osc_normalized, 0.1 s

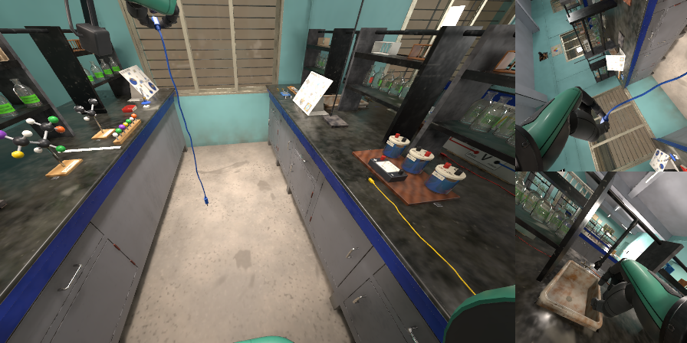R 41 -735 288, 0 -52 -85, -1 -85 52, 16, tips 15 25 125, 15 68 126, 7 44 74, -10 41 66, -22 40 59. L 586 128 572, 88 32 -34, -34 94 0, 1, tips 15 -35 124, 16 -58 125, 7 -45 64, -10 -42 57, -22 -42 52. Base. Head -8 38. Camera 96 -12 559, 77 -11 -63, -14 -99 0

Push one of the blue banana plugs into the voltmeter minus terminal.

[0.000, 0.000, 0.000, 0.000, 0.000, 0.000, 0.65, 0.000, 0.000, 0.000, 0.000, 0.000, 0.000, 0.000, 0.000, 0.000, 0.000, 0.000, 0.000, 0.000, 0.000, 0.000, 0.000, 0.000, 0.000, 0.000, 0.000, 0.000, 1.00, 0.000, 0.000, 0.000, 0.000, 0.000, 0.000, 0.000, 0.000, 0.000, 0.000, 0.000, 0.000, 0.000, 0.000, 0.000, 0.025, 0.008, 0.000, 0.000, 0.000]
